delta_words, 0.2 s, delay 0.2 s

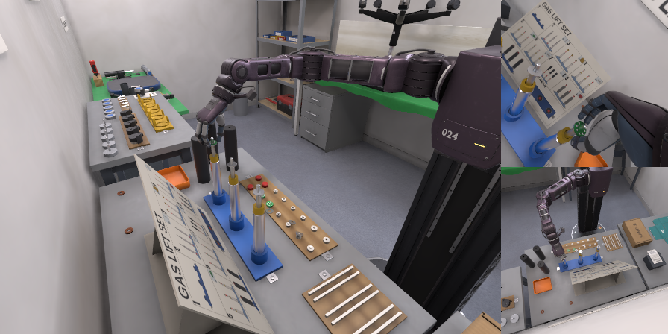R -116 330 654, -4 100 0, -75 -3 -66, 27, tips 12 19 105, 20 58 105, 5 60 106, -8 35 49, -18 34 44. Base. Camera 561, -1 54 84, 100 2 0

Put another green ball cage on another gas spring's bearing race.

R up 5 open 7t501496500i500504500m500503500r500499506l500499503 B500500500
